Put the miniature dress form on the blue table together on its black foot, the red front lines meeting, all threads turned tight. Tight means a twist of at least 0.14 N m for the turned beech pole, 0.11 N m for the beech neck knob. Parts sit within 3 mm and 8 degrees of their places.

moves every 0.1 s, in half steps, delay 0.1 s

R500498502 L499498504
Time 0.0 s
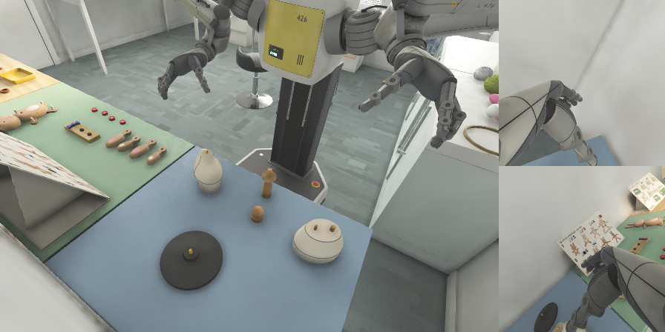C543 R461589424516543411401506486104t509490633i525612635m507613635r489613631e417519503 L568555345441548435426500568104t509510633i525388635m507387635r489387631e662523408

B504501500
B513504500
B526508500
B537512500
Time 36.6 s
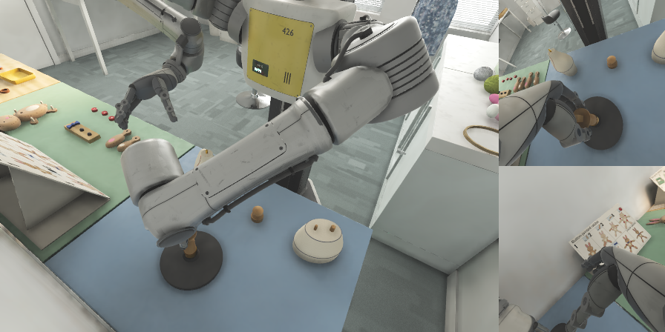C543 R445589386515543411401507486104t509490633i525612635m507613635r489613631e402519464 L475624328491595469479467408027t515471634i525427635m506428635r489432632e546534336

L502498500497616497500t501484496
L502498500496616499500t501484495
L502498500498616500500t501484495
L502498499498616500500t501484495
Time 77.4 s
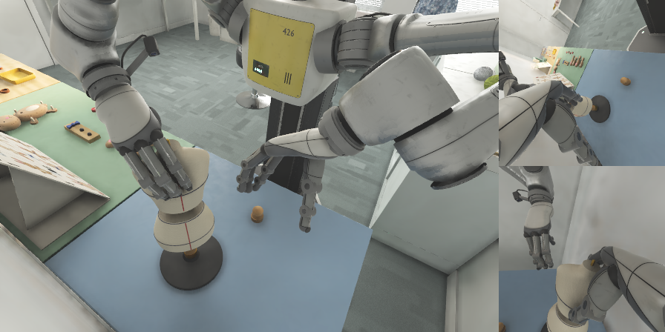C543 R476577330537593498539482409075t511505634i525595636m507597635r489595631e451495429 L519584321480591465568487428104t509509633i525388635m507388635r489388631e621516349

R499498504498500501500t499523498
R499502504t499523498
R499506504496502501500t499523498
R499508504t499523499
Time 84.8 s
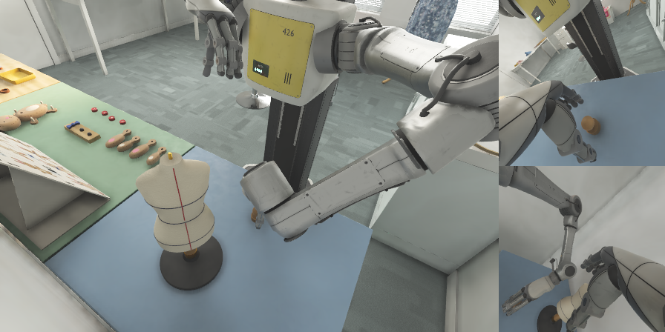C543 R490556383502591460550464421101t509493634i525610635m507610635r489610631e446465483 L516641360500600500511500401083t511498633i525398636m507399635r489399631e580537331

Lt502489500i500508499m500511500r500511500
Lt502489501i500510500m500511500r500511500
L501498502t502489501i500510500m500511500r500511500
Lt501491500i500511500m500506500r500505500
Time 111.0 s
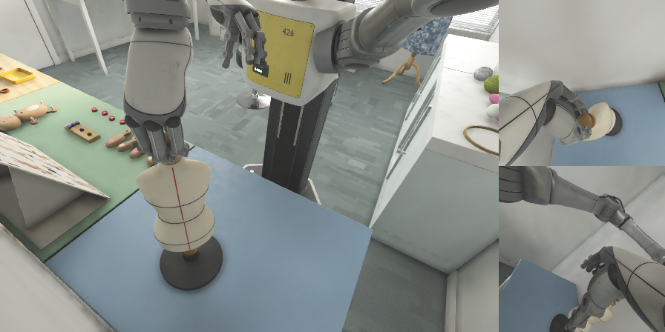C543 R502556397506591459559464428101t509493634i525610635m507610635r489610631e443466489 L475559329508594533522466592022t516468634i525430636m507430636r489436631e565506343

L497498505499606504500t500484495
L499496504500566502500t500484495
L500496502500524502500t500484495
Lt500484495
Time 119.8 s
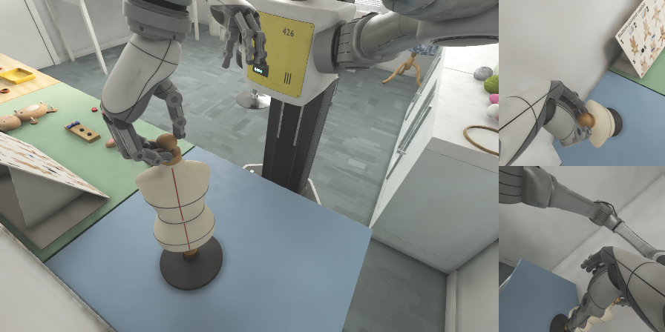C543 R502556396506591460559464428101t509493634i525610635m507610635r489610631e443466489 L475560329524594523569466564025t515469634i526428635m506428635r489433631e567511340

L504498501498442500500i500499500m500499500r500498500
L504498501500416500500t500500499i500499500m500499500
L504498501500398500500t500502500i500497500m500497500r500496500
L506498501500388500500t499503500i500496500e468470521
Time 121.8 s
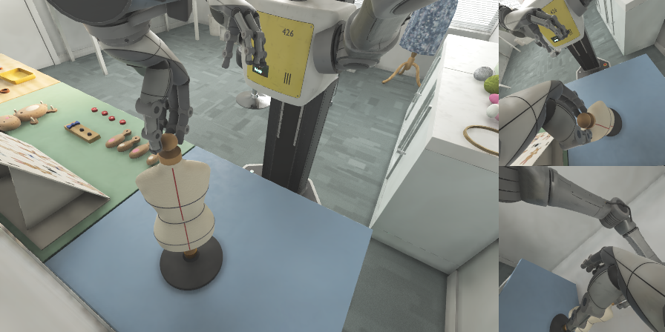C543 R501556397506591460559464428101t509493634i525610635m507610635r489610631e443466489 L475559329501594466499466406034t515474633i525424635m506424635r489423631e551504347

L496498501501388502500
L496498499500388502500e532478506
L496498499500394502500
L498496501501434504500
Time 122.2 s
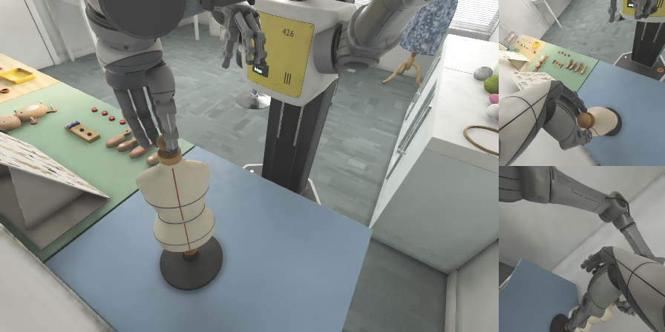C543 R502556397506591459559464428101t509493634i525610635m507610635r489610631e443466489 L475559329527594479572466440034t515474633i525424635m506424635r489423631e558499349

hold
L502500500500498502500
hold
Li500501500m500501500r500502500
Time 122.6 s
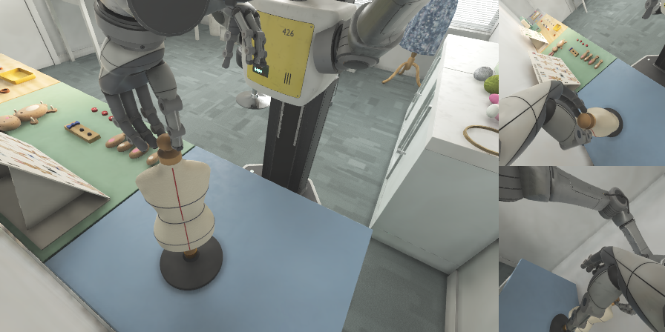C543 R501556396506591460559464428101t509493634i525610635m507610635r489610631e443466489 L475559329526594480575467443034t515474633i525424635m506424635r489423631e559498349

Lt500497501i500504500m500504500r500506500
L500500502500502500500t501493501i500508500m500508500r500509500
L500500502500504500500t502490500i500510500m500510500r500505500
L500500502500506500500t500499499i500500499m500499500r500502500
L501498502498510500500t500494497i499501498m500498499
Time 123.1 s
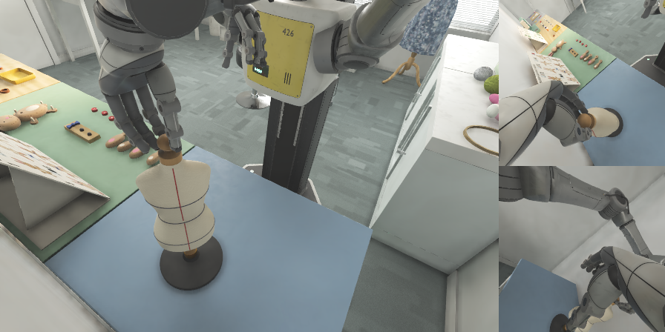C543 R501556397506591459559464428101t509493634i525610635m507610635r489610631e443466489 L475560329526594480574467441023t515470635i525430636m506431636r489431632e559499348

L501498502498520500500t501487496i499504498m500499499
L503496505500558500500t501487496i499507498m500502498
L504496507500596500500t500488497i499510498m500505499r500501500
L505498505500612500500t500489497i499512497m500506498r500503500e458524494
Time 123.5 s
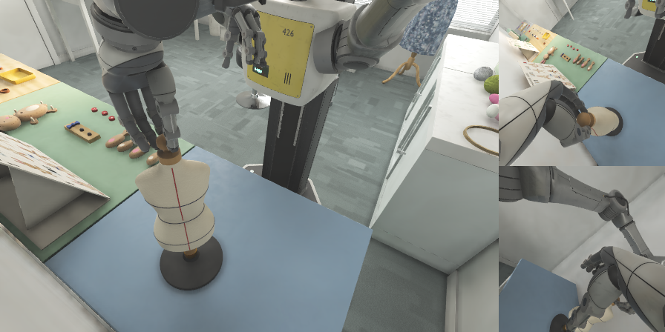C543 R502556397506591459559464428101t509493634i525610635m507610635r489610631e443466489 L475560329518594472552466421023t516466633i525428635m506428635r489431632e556502347

L505498505500616500500t500490498
L505496505500616498500t500488497
L506496501499616498500t500487497i499510498
L506496499499616498500t500487497i499509498m500504499e469504507
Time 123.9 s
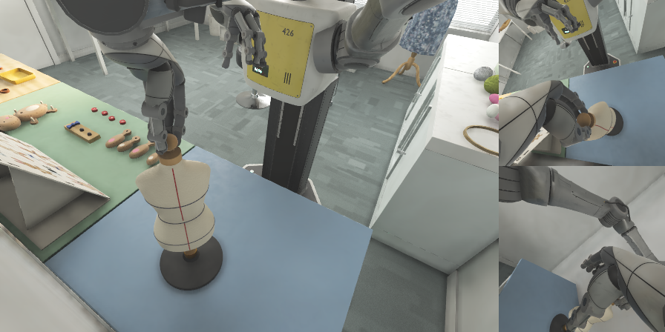C543 R501556397506591459559464428101t509493634i525610635m507610635r489610631e443466489 L475560328486594469465466413022t516467633i525429635m506429635r489434632e550505347

L506498501500616498500t500487497
L504498501500616498500t500488496
L504498499499616498500t500488496m500505498e494492507
L503496497499616498500t500488496
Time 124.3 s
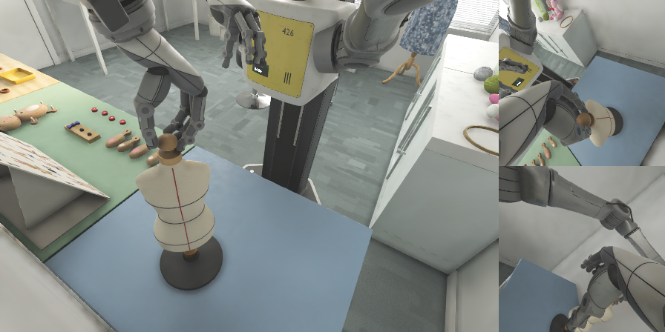C543 R501556397506591460559464428101t509493634i525610635m507610635r489610631e443466489 L475560329467594490411466471022t516467633i525429635m506429635r489434632e548504348

L503496497498616500500t500488496
L501496496498616500500t500488496
L500496498498616500500t500488497e523492499
L499496498498616500500t500488497
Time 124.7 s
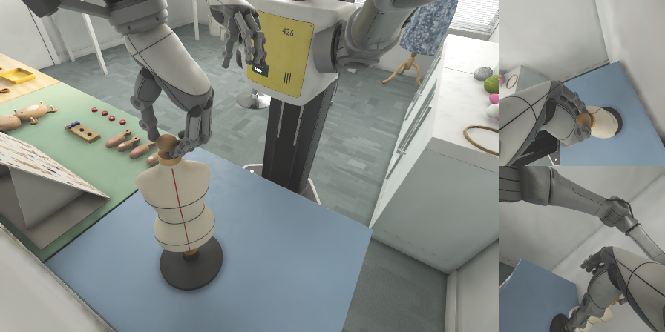C543 R501556397506591460559464428101t509493634i525610635m507610635r489610631e443466489 L475560329470594515415466541022t516467633i525429635m506429635r489434632e553502348

L498496500498616500500t500488497
L496496499500616500500t500488497
L496496499500616502500t500488497e535514484
L496498501500616502500t500488497
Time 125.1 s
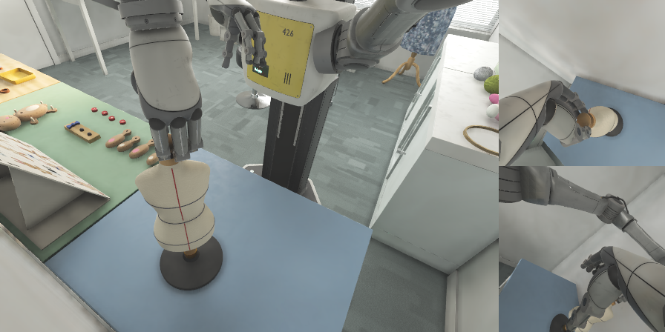C543 R501556397506591459559464428101t509493634i525610635m507610635r489610631e443466489 L475560329493594533477466591022t516467633i525429635m506429635r489434632e561504345

L497496505500614502500t500486496i498511497m500506498r500501500
L497496505500614502500t500486496
L495496505500608502500t500486496e519534480
L498496501500568502500t500486496
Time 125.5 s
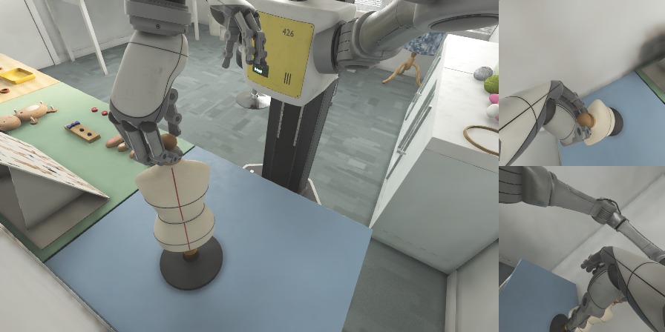C543 R502556396506591459559464428101t509493634i525610635m507610635r489610631e443466489 L475560329523594525561466572022t516468633i525430635m506430635r489434632e566510341

Lt500486496
L499496504501502502500t500486496
Lt499486496
Lt499490498i499508498m500504499
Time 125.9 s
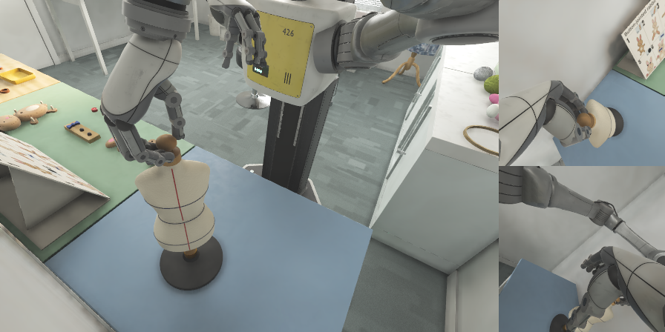C543 R502556397506591459559464428101t509493634i525610635m507610635r489610631e443466489 L475560329525594523568466565022t516467633i525430635m506430635r489435631e567511340

L501498502500496502500t500497499i500503499m500501499
L501498502500488500500t500501500i500499500m500499500
L501496502500466500500r500499500
L502496500500440500500i500499500m500499500r500498500
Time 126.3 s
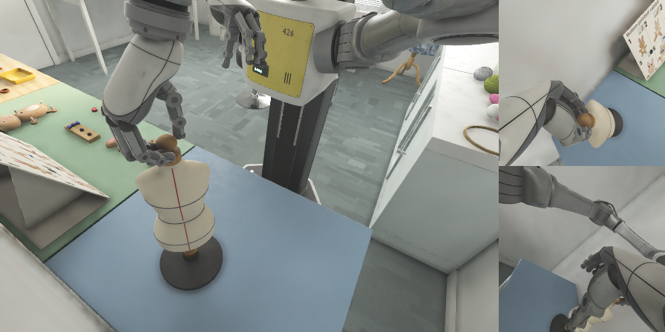C543 R502556396506591460559464428101t509493634i525610635m507610635r489610631e443466489 L475560329521594526560466572025t515469634i525428636m506428635r489434631e567510340

L504498501498414500500t500501500i500499500m500499500
L505498503498394500500t500502500i500497500m500497500r500496500e472468522
L505498503498384500500t499504500i500496500m500497500r500496500
L505498503500382498500t500503500i500497500
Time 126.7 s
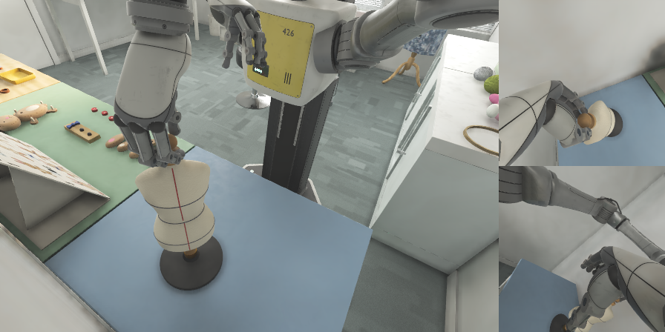C543 R502556396506591460559464428101t509493634i525610635m507610635r489610631e443466489 L475560329501594534506466594029t515471634i525426636m506426635r489431631e563504344

L505500503500382498500r500496500
L505500505500382498500t500501500m500499500r500494500e453488517
L505498505500382498500t500501500
L504498507499382498500
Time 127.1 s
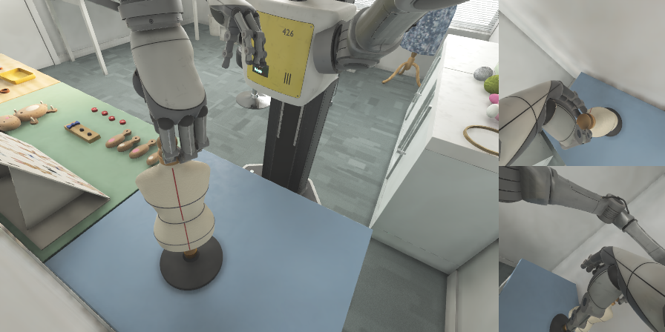C543 R501556396506591460559464428101t509493634i525610635m507610635r489610631e443466489 L475560329475594523431466563033t515473634i525424636m506425635r489425632e554501348

L502498509500382498500
L502500509500382498500
L500500508500382500500e473512502
L500500508502382500500e482510500
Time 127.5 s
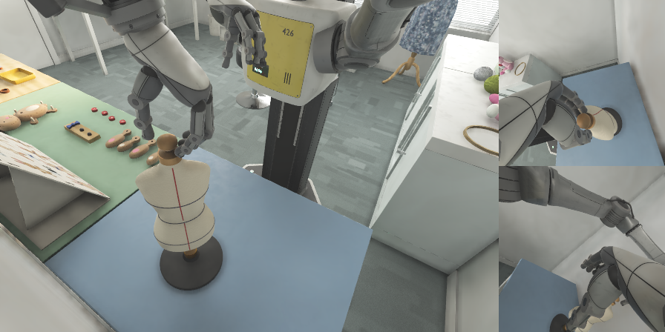C543 R501556397506591459559464428101t509493634i525610635m507610635r489610631e443466489 L475560329467594494407466486034t515474634i525424636m506424635r489423632e548503348

L498498508502382500500
L499498506502382500500
L497500505502382500500
L497500503501382502500
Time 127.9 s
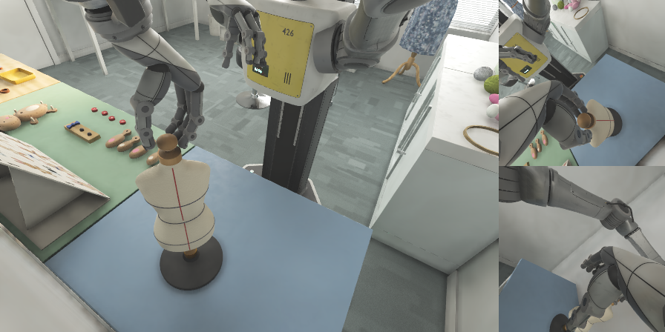C543 R501556397506591459559464428101t509493634i525610635m507610635r489610631e443466489 L475560329483594471452466419034t515474634i525424636m506424635r489423632e549505347

L495500503500382502500e523494497
L495498503501382502500
L496498501501382502500
L496498499500382502500
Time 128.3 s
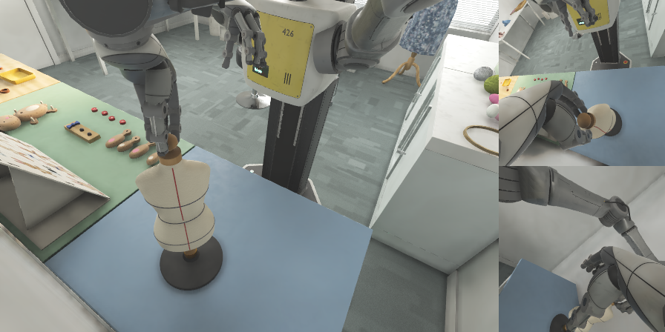C543 R501556397506591459559464428101t509493634i525610635m507610635r489610631e443466489 L475560329513594468532466412034t515474634i525424636m506424635r489423632e555502347

L497498497500382502500e534466514
L499498498499392504500
L500498500499432504500
Le509502498
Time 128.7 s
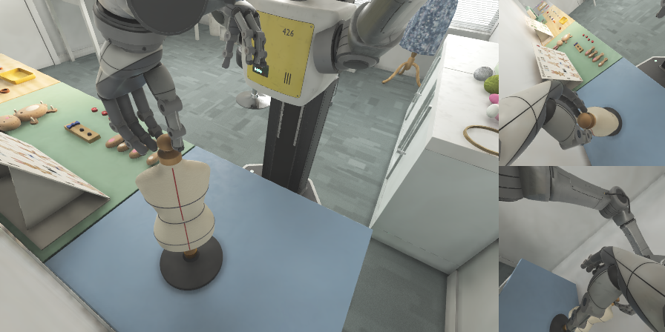C543 R502556397506591460559464428101t509493634i525610635m507610635r489610631e443466489 L475560329532594487586466463034t515474634i525424636m506424635r489423632e561495350

L500498502500496502500
hold
hold
L501500502500502500500t500499500i500503499m500501500r500502500
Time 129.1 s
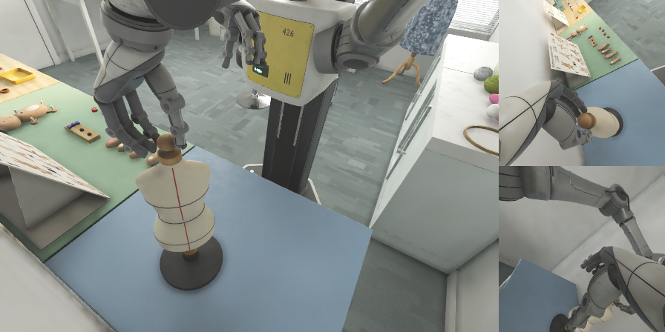C543 R501556396506591460559464428101t509493634i525610635m507610635r489610631e443466489 L475560329531594489588466468034t515474634i525424636m506424635r489423632e561496350

L501500502500504502500t501496501i500506500m500505501r500506500
L501500502500504502500t501493501i500509500m500508500r500509500
L501498502500506500500t502490500i500510500m500510500r500511500
L501498502500510500500t502490500i500501500m500506500r500506500
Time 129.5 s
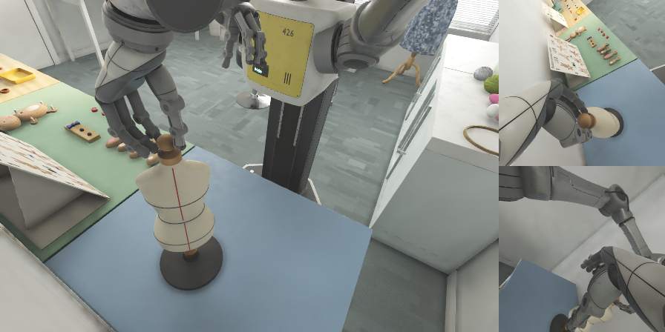C543 R502556397506591460559464428101t509493634i525610635m507610635r489610631e443466489 L475560329530594488588467465024t515470635i525430636m506430636r489430632e562496349

L501498504500520500500t501493498i499504499m500501499r500505500
L503498505500554500500t502481494i498511496m500505497
L502498507500592500500t503471488i497519493m500509495
L503498505500610500500t503468486i497522492m500511495
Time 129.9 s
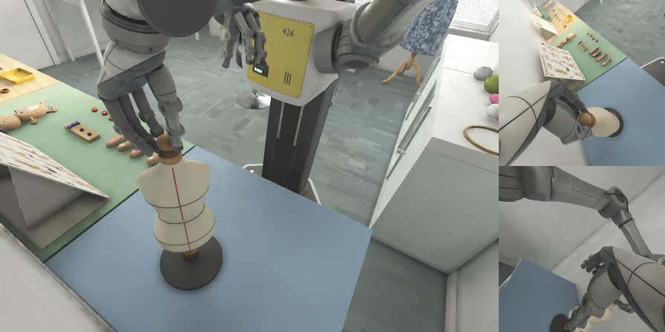C543 R502556397506591459559464428101t509493634i525610635m507610635r489610631e443466489 L475560329525594479574467441020t516467634i525430636m507431636r489437632e559501347

L505498505498612500500t503468486i497523491m499512495
L505498505499612498500t503469487r500501500e455520499
L505498503499612498500t503469487
L506498501499612498500t503468487
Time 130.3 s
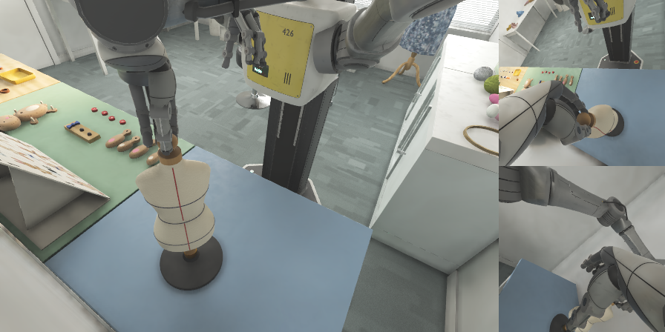C543 R502556397506591459559464428101t509493634i525610635m507610635r489610631e443466489 L475560329501594467505467406019t516466634i525430636m506431635r489437632e552505346

L506498501498612500500t503468487i498523492
L504498499498612500500t503468487
L504498499496612499500t503468487e481492512
L502498499496612499500t503468486i496521492
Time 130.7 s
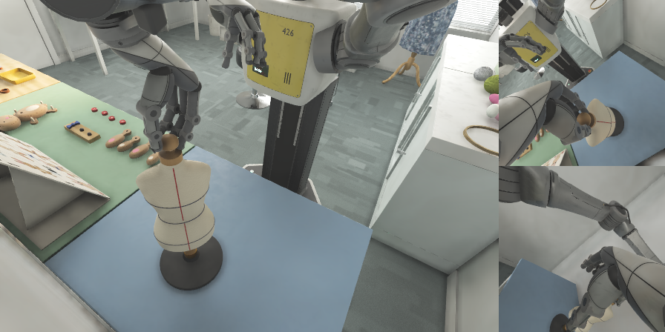C543 R502556397506591459559464428101t509493634i525610635m507610635r489610631e443466489 L475560329475594478433467433019t516466634i527431636m506432635r489438632e548506347

L502498499496612499500t503468487
L501498496498612501500t502468487
L501498496498612501500t502468487
L499498496498612501500t502468487m501510496e520488501
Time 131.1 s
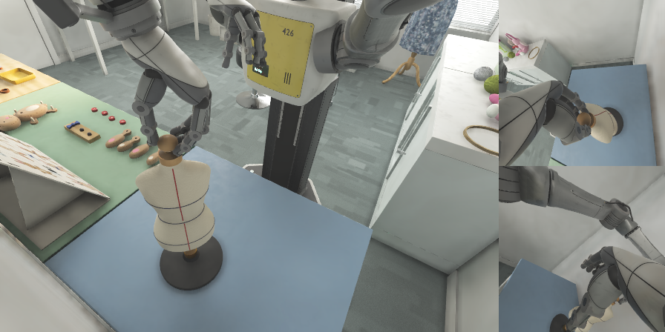C543 R501556397506591459559464428101t509493634i525610635m507610635r489610631e443466489 L475560329466594503406466506019t516466634i526431636m505432635r489438632e550504347

L499498498498612501500t502468487
L498498500498612501500t502468487
L496498499500610502500t502468487
L496496499500610502500t502468486i496522492
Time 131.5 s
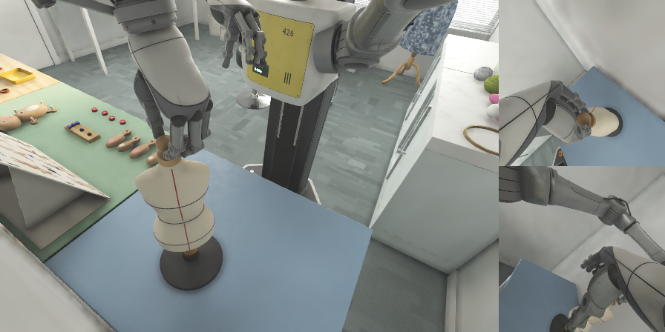C543 R501556397506591459559464428101t509493634i525610635m507610635r489610631e443466489 L475560329479594526442467574019t516466634i526431636m506432635r489438632e557503346

L496496501500608502500t502468486e534512486
L497496503500596502500t502468487
L497496503500582500500t502469487
L498498501500566500500t502469487m500511495
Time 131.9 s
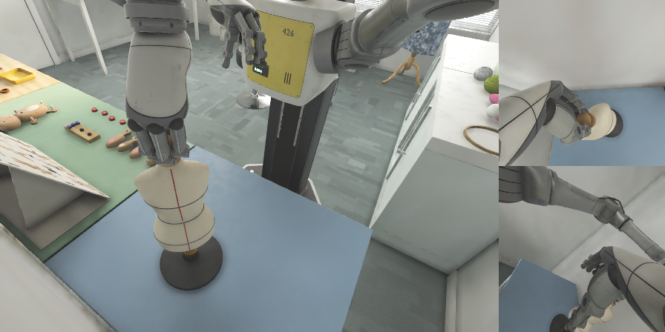C543 R502556396506591459559464428101t509493634i525610635m507610635r489610631e443466489 L475560329503594533508467594019t516466634i525430636m506432636r489438632e564506343

L497498503501552502500t502469487
L499496504501542502500t502469487
L499496504502534500500t501469487
L499496504502520500500t501469487m500508496
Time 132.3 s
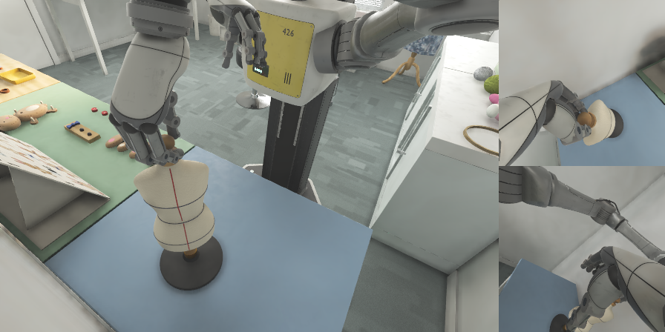C543 R502556396506591460559464428101t509493634i525610635m507610635r489610631e443466489 L475560328515594529544467584018t516466634i524430636m506434635r489438632e566509341

Lt501469487
Lt501469487
Lt501469487
Lt501469487
Lt501469487
Lt500476491i499517494m500505497
Lt500492498i500506499m500502499
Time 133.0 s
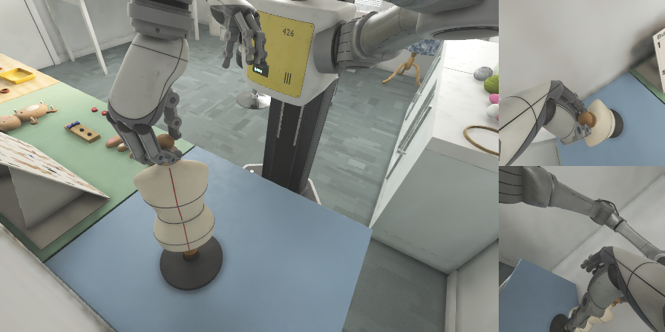C543 R502556396506591460559464428101t509493634i525610635m507610635r489610631e443466489 L475560328515594529546467582018t516466634i524429636m506434635r489438632e567509341

Lt500501500i499500500m500499500
Li499500500r500499500
Lt500501500i499500500m500499500r500498500
Li500499500m500499500
Lt500502500i500498500m500497500r500496500
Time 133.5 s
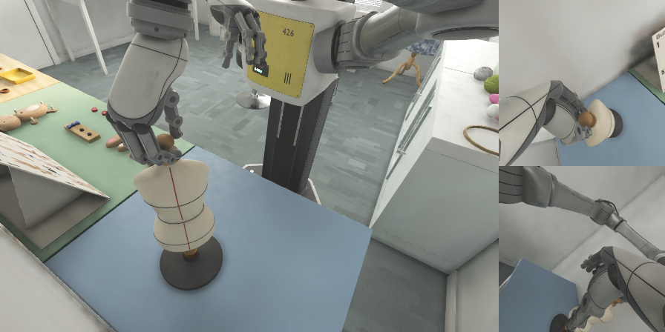C543 R502556396506591460559464428101t509493634i525610635m507610635r489610631e443466489 L475560329516594529547467582023t515469634i524427636m506432636r489437632e566510341

Lt499506499i501494499m500492499r500492500
Lt499508499i501493499m500491499r500488500
Lt499505500i501496500m501494500r500490500
Lt500502500i500501500
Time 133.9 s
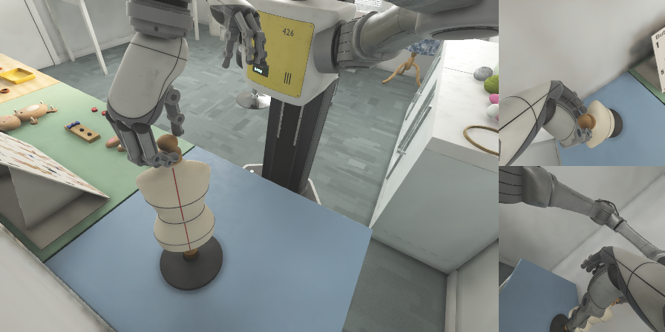C543 R502556397506591459559464428101t509493634i525610635m507610635r489610631e443466489 L475560329516594529547467582036t514475634i524421635m506424635r489427632e566510341

Li500503500
Lt500499500m500501500
hold
hold
L499478498t499504500i500496500m500496500r500496500
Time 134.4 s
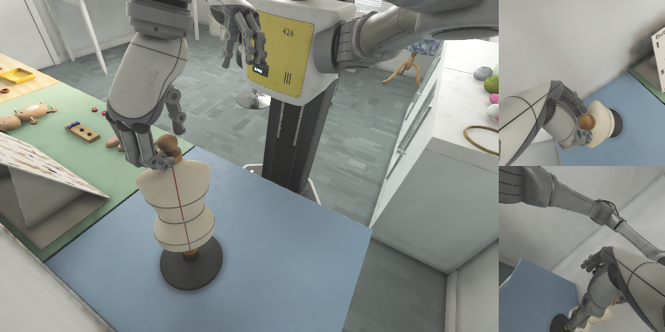C543 R502556396506591460559464428101t509493634i525610635m507610635r489610631e443466489 L475560329516594529547467582035t514475634i525423636m507424635r489423632e566510341

L496454491498500501500t499507500i500493500m500492500r500492500
L508440494486498507500t498510500i500490500m500489500r500489500
L529438501472494516500t498511500i500489500m500489500r500489500e551460519
L555440511458490527500t498512500i500489500m500489500r500489500
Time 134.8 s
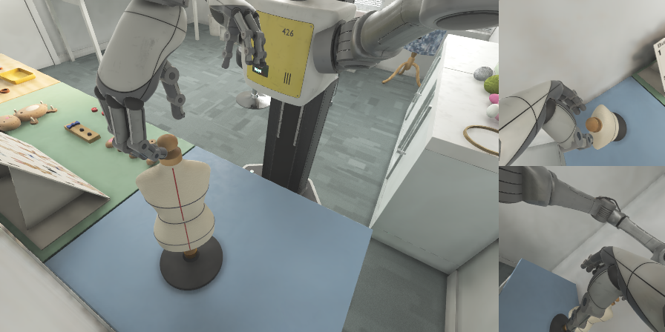C543 R501556396507591460559464428101t509493634i525610635m507610635r489610631e443466489 L477549326510598520547478586055t513485634i525413636m507413635r489412632e571504343

L574444518448488537500t498512500i500489500m500489500r500489500
L583454522444488538500i500492500m500492500
L579464523448490537500
L567474522460492527500
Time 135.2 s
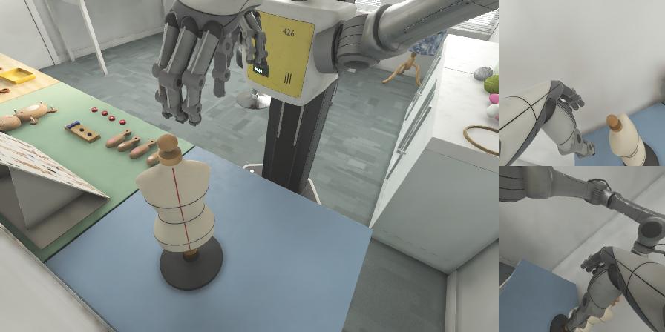C543 R502556397506591459559464428101t509493634i525610635m507610635r489610631e443466489 L493539329481596480538526589078t511496634i525402636m507402635r489402632e598499349

L551482519475494519500
L528490511488496507500
hold
hold
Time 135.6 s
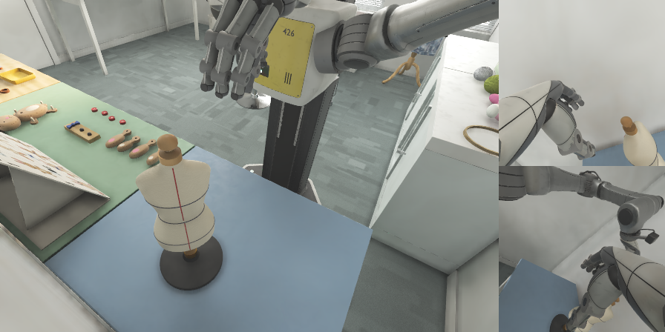C543 R502556396506591460559464428101t509493634i525610635m507610635r489610631e443466489 L499537330474591468533540586079t511497634i525402636m507402635r489401632e607500352

hold
L499496504500500500500
hold
hold
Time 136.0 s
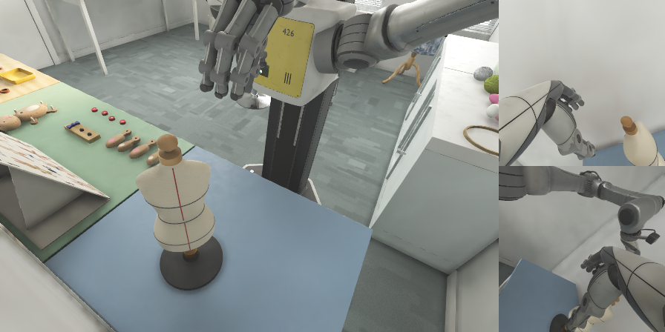C543 R502556396506591460559464428101t509493634i525610635m507610635r489610631e443466489 L499537330474591468533539586079t511497634i525402636m507402635r489401632e606500352

hold
L500500502
hold
hold
hold
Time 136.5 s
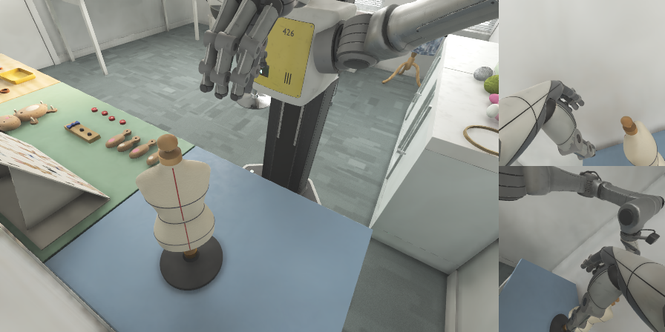C543 R502556396506591460559464428101t509493634i525610635m507610635r489610631e443466489 L499537330474591468533539586079t511497634i525402636m507402635r489401632e606500352

hold
hold
hold
hold
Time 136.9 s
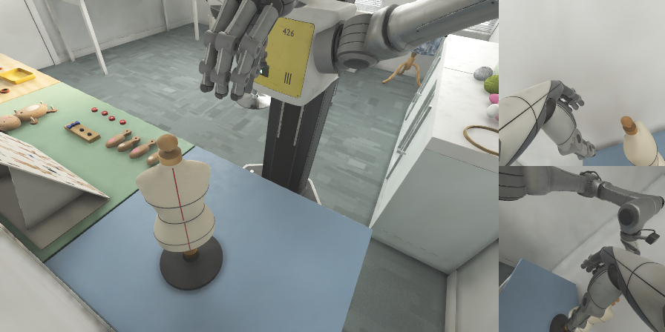C543 R502556396506591460559464428101t509493634i525610635m507610635r489610631e443466489 L499537330474591468533539586079t511497634i525402636m507402635r489401632e606500352

done
